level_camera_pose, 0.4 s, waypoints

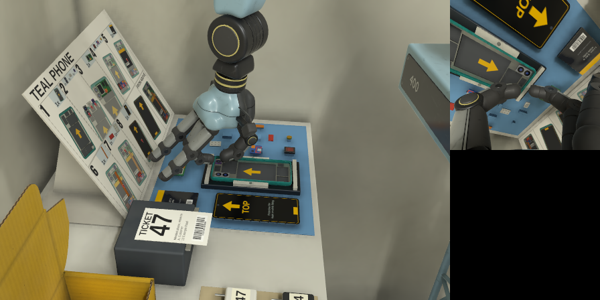R -8 579 831, -13 99 4, -90 -10 -42, 13, tips 0 -19 158, 30 122 159, 0 17 160, -30 122 159. Camera 618, 1 55 83, 100 -2 0
R498645458487599504410490458013t500500500i500500500m500500500r500500500

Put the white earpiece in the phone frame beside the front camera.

R496645461492599510402490518012i500503497r500502498
